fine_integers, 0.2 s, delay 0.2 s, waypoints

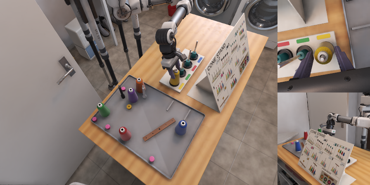R 681 14 113, 33 11 -94, 31 -95 0, 50. Base. Camera 1020 -397 820, -45 23 -86, 60 79 -11
68126,1438,11314,-30035,-4790,-5302,4996,0,0,0

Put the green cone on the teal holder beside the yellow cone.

67683,-323,17035,-29997,-4765,-5268,4996,-1,-4,-2
